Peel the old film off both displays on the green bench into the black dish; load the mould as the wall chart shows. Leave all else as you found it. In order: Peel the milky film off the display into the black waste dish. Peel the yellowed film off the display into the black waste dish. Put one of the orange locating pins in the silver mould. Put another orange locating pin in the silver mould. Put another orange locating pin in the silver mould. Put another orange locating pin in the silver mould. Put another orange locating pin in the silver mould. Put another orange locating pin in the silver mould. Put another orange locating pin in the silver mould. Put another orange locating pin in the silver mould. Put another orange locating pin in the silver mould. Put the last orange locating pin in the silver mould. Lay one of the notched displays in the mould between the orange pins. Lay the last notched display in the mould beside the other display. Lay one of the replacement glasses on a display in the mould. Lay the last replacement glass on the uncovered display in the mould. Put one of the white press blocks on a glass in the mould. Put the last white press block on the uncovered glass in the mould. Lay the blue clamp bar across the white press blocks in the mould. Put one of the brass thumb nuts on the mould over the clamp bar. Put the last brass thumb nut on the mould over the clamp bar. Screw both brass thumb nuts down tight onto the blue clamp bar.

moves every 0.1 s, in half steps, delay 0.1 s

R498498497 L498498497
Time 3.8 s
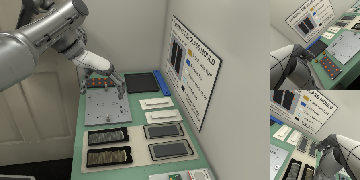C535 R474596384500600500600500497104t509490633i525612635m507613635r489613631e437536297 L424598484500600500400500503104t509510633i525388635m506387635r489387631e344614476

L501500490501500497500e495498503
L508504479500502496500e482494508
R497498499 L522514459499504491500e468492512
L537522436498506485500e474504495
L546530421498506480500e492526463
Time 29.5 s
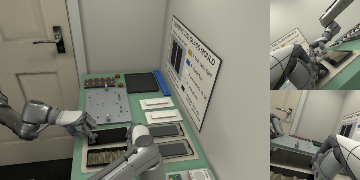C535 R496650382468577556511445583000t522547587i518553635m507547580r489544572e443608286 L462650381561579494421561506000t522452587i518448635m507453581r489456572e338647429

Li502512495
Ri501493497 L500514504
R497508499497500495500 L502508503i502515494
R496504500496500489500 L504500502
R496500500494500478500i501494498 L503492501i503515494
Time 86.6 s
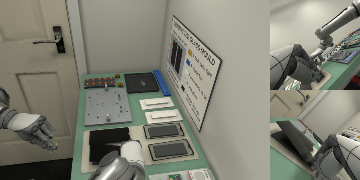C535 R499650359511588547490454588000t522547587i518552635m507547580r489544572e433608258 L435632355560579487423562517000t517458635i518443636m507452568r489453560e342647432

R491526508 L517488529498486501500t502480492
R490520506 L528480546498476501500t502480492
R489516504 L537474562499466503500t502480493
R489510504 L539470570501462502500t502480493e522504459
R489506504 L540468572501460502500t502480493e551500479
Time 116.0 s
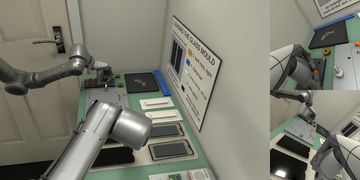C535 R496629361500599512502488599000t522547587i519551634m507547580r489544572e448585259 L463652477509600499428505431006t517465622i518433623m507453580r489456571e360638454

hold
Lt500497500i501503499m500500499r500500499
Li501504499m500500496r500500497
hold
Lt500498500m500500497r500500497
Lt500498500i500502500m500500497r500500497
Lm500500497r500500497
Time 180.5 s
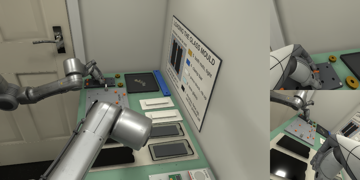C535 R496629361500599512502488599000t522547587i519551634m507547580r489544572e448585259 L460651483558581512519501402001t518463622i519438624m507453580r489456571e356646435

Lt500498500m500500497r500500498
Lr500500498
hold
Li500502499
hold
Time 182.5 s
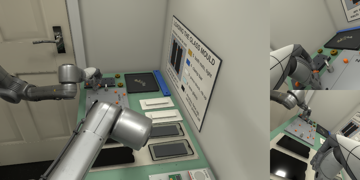C535 R496629361500599512502488599000t522547587i519551634m507547580r489544572e448585259 L456648462519594527466533412001t518462622i519438624m507453577r489456568e358643445

L496498454514520524500
L496498463515520526500
L498498473515522526500
L501498486517522525500e513498499
L501498495516522523500e509500495
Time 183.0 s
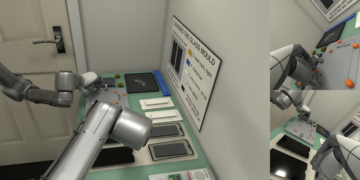C535 R496629361500599512502488599000t522547587i519551634m507547580r489544572e448585259 L455648454505592539442535426001t518462622i519438624m507453577r489456568e362641446

L501500497514522524500
L501500497515522526500
L500498500517520525500
L502498499516520523500
L502498499516522523500
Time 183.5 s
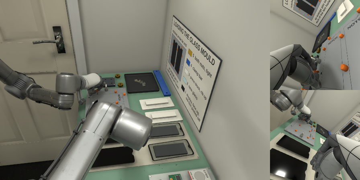C535 R496629361500599512502488599000t522547587i519551634m507547580r489544572e448585259 L455647454493584553422529444001t518462622i519438624m507453577r489456568e365639450

L502500499515522526500
L500500500514520524500
L502502499516520523500
L501502497516522523500
L501504497517522525500
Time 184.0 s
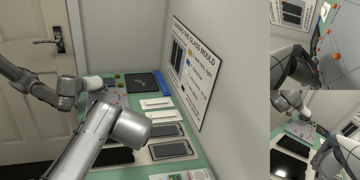C535 R496629361500599512502488599000t522547587i519551634m507547580r489544572e448585259 L456648454488573567408517465001t518462622i519438624m507453577r489456568e368636456

L501504497515522526500e515482526
L500504500515520526500
L500502500511516519500
L497500499505508509500
hold
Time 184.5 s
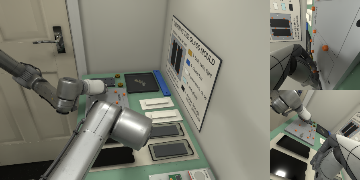C535 R496629361500599512502488599000t522547587i519551634m507547580r489544572e448585259 L456648454486562577402502481001t518462622i519438624m507453577r489456568e370633461

hold
hold
L499502498
L499504498
L498504497
L498504497
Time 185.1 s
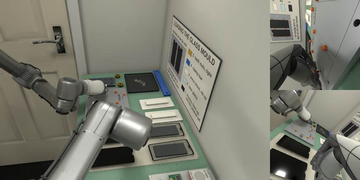C535 R496629361500599512502488599000t522547587i519551634m507547580r489544572e448585259 L456649454486562577402503481001t518462622i519438624m507453577r489456568e370633460

L497504499
L497504499
hold
hold
hold
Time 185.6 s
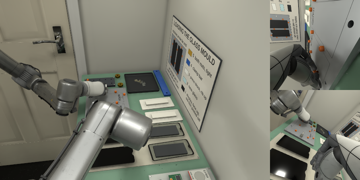C535 R496629361500599512502488599000t522547587i519551634m507547580r489544572e448585259 L456650453486562577402503481001t518462622i519438624m507453577r489456568e369633460

Lt500499500i500501500
Lt500501500i500501500
Li500499500
Lt500501500
Lt500501500i500498500
Lt500502500
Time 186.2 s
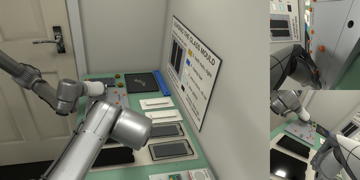C535 R496629361500599512502488599000t522547587i519551634m507547580r489544572e448585259 L456650453486562577402503481002t517464622i519437624m507453577r489456568e369633460

Li500497500m500500501r500500501
Lt500501500i499498500m500500502r500500502
Lm500500502r500500502
Lm500500502r500500502
L498492501
L498480501499500498500
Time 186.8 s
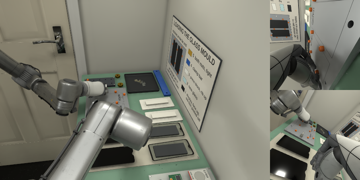C535 R496629361500599512502488599000t522547587i519551634m507547580r489544572e448585259 L456650453486562577402503481005t517465622i518434624m507453579r489457571e369633460

L498466501491496493500
L499454503482490490500
L497452506476484486500
L492456514472484484500
L485468525469484483500
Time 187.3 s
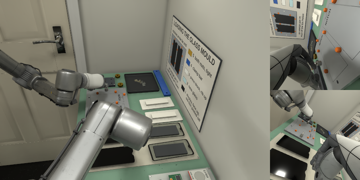C535 R496629361500599512502488599000t522547587i519551634m507547580r489544572e448585259 L456641454486573566404507472005t517465622i518434624m507453580r489457571e370634459

L477480537471482482500e474504506
L472490542472482484500
L469494546472484484500
L470494548472484484500
L470496548472484484500
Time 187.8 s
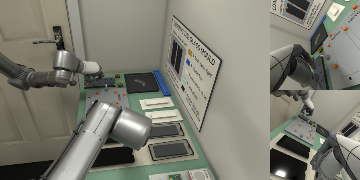C535 R496629361500599513502488599000t522547587i519551634m507547580r489544572e448585259 L450638464490591541411511455005t517465622i518434624m507453580r489457571e360636460

L470496548471484482500
L468496549471484482500
L468498549472482484500
L468498549472482484500
L473502544474484483500e466504494
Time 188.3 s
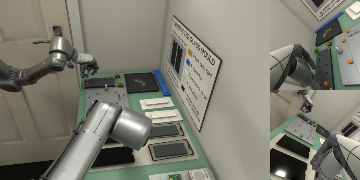C535 R496629361500599512502488599000t522547587i519551634m507547580r489544572e448585259 L443638476500599514421509440005t517465622i518434624m507453580r489457571e348638458

L474508539475486485500
L480524528482488490500
L487546517492494495500
L492554507499498498500
L496544500
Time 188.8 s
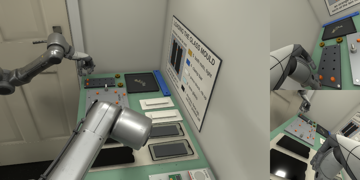C535 R496629361500599512502488599000t522547587i519551634m507547580r489544572e448585259 L438645483508600498427505431005t517465622i518434624m507453580r489457571e339640454

L499530498
L499520498
L499514498
hold
hold
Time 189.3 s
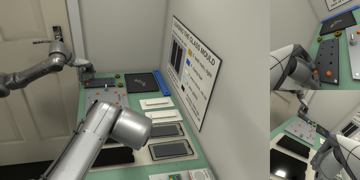C535 R496629361500599512502488599000t522547587i519551634m507547580r489544572e448585259 L438652483509600498428505431005t517465622i518434624m507453580r489457571e337641452

hold
Lt500497500i500503500
Lt501496500i501505500
hold
Lt500501500i500501500
Lt500498500i500503499m500500499r500500499
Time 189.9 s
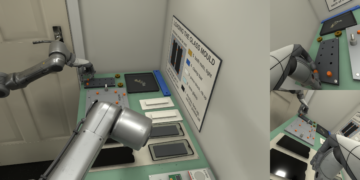C535 R496629361500599512502488599000t522547587i519551634m507547580r489544572e448585259 L438651483509600498428506431002t518462622i519435624m507453580r489457571e337641452

Lt500497499i500504498m500500497r500500497
Lm500500496
Lr500500497
Lm500500497r500500497
Lt500498500m500500497r500500497
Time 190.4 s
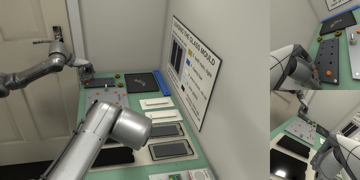C535 R496629361500599512502488599000t522547587i519551634m507547580r489544572e448585259 L438652483509600498428505431000t518462621i519437623m507453576r489456567e337641452

Lt500498500m500500497r500499497
L499500498i500502500m500499498
L499496498t500499500i500501500
L499492498m500500501r500500501
L497488499m500500502
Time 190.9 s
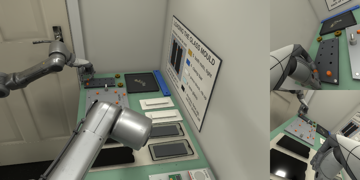C535 R496629361500599512502488599000t522547587i519551634m507547580r489544572e448585259 L438652483509600498428505431001t518462621i519437623m507452572r489455564e338641452

L497488499r500500502
Li500501500m500500502
Lr500500502
Lt500500501
Lm500500501
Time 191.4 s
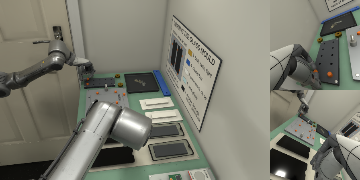C535 R496629361500599512502488599000t522547587i519551634m507547580r489544572e448585259 L438650483509600498428505431001t518462621i519436624m507453575r489456567e338640452

L499496498t500499500
L499492498
L497490499m500500501
L497492499
L502494499
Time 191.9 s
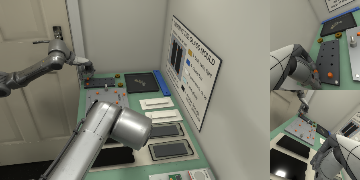C535 R496629361500599512502488599000t522547587i519551634m507547580r489544572e448585259 L438649483509600498428505431001t518462622i519436624m507453576r489456567e338640453

L505496497
L510498497
L513498495
L511500496r500500501
L505504497
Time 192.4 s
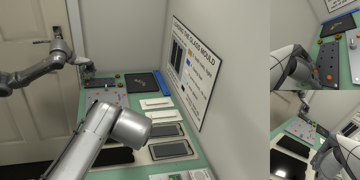C535 R496629361500599512502488599000t522547587i519551634m507547580r489544572e448585259 L441649483509600498428505431001t518462622i519436624m507453576r489456567e341640453

L502504499
L499504498
L499504498
L499506498
hold
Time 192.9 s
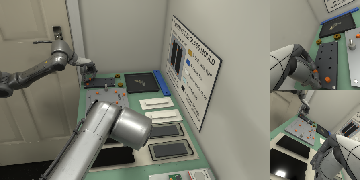C535 R496629361500599512502488599000t522547587i519551634m507547580r489544572e448585259 L442650482509600498428505431001t518462622i519436624m507453576r489456568e341641452

L497502499
hold
hold
hold
L499488498
L500476496500502500500
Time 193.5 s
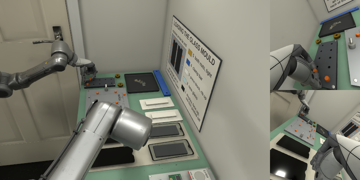C535 R496629361500599512502488599000t522547587i519551634m507547580r489544572e448585259 L441651482509600498428505431001t518462622i519436624m507453576r489456568e341641452

L502466480500510500500
L504464460500518500500
L509476429500522500500
L514488406500524500500
L516496393500526500500e513508483
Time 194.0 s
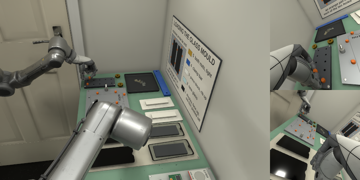C535 R496629361500599512502488599000t522547587i519551634m507547580r489544572e448585259 L443644471508600497419505441001t518462622i519436624m507453576r489456568e344641452

L516498390500528500500
L515500391498528501500
L515500391497528499500
L516498390497528499500
L517498392498526501500
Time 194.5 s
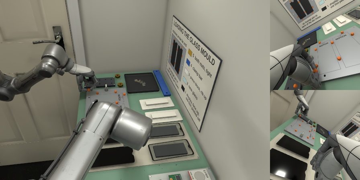C535 R496629361500599512502488599000t522547587i519551634m507547580r489544572e448585259 L447644443508600495407505463001t518462622i519436624m507453576r489456568e348643446

L516498393498526501500
L515500396497526499500
L511510417499522498500
L507520445500514500500
L503524473
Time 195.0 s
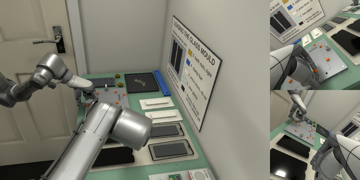C535 R496629361500599512502488599000t522547587i519551634m507547580r489544572e448585259 L451645418506600494402505483001t518462622i519436624m507453576r489456568e354645439

L499524491497502499500
hold
L497504502
hold
hold
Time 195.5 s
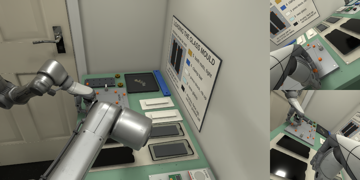C535 R496629361500599512502488599000t522547587i519551634m507547580r489544572e448585259 L451650416506600493401505485001t518462622i519436624m507453576r489456568e352646438

L498502501
L498504501
L498504501
L498504501
L497504499
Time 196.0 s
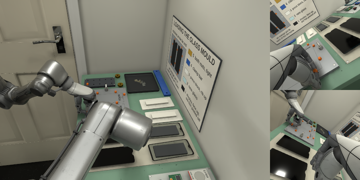C535 R496629361500599512502488599000t522547587i519551634m507547580r489544572e448585259 L451650416506600493401505485001t518462622i519436624m507453576r489456568e351646438

L497504499
hold
hold
hold
hold
Lt500500501i500501500
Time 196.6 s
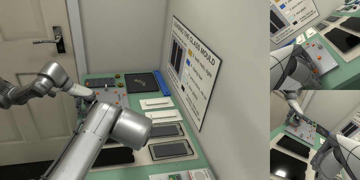C535 R496629361500599512502488599000t522547587i519551634m507547580r489544572e448585259 L451651416506600493401505485001t518462622i519436624m507453576r489456568e350646438

Lt500501500i500499500
hold
Lt500502500i500498500
hold
Lm500500501r500500501
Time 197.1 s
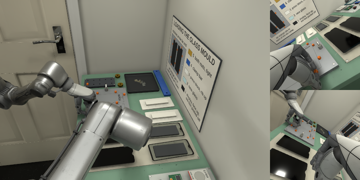C535 R496629361500599512502488599000t522547587i519551634m507547580r489544572e448585259 L451651416506600493401505485004t517464622i519434624m507453576r489456568e350646438

Lt500501500m500500502r500501502
L499490498
L499476498
L497454506500496500500m500500501
L494432517500492500500m500500502r500500501e544492511
L489436541500490500500
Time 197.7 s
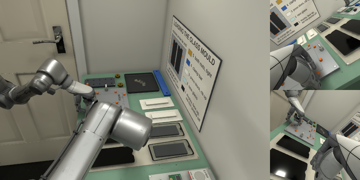C535 R496629361500599512502488599000t522547587i519551634m507547580r489544572e448585259 L451645416506600493402505483005t517465622i519434624m507453579r489457570e356645439

L483464573501490502500
L477488599501490502500
L475496608500488500500
L475498608500488500500
L477498607502488499500
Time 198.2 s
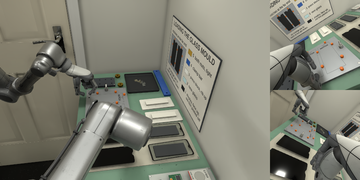C535 R496629361500599512502488599000t522547587i519551634m507547580r489544572e448585259 L447638438507600493404505474005t517465622i519434624m507453580r489457571e350642449

L477500607502488499500
L476500605502488499500
L476502600502490499500
L478510592500490500500
L485526569500492500500
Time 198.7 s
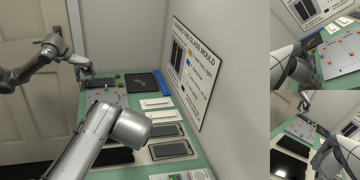C535 R496629361500599512502488599000t522547587i519551634m507547580r489544572e448585259 L441639466507600494407505464005t517465622i519434624m507453580r489457571e340637459

L491548536
L495554512
L497542499
L498526497
L498520497
